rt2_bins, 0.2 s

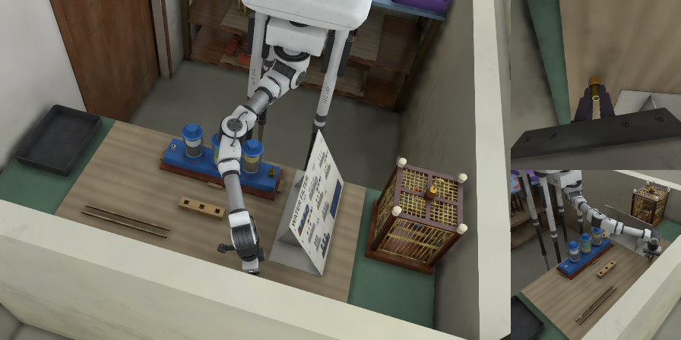R 901 84 72, -6 21 -98, -94 -34 -1, 12. Base. Camera 1520 170 1446, -59 -12 -80, -28 96 7

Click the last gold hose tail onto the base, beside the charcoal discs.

0 111 98 137 128 127 125 254 128 128 128
